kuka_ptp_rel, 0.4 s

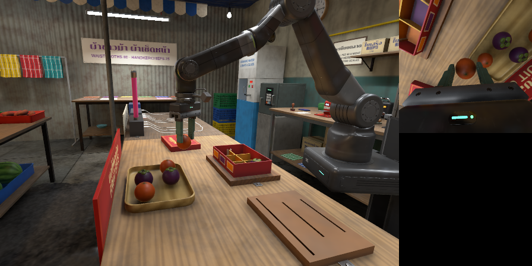R joints -15 50 64 0 66 47, 663 97 125, 0 0 -100, 52 85 0, 49. Torso joints 444. Base. Camera 569 815 316, 6 -97 -24, -100 -7 1

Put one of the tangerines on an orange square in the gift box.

PTP_REL {A1 2.86, A2 -8.88, A3 17.13, A4 0.00, A5 -8.23, A6 -2.86}
GRIP(46.4)
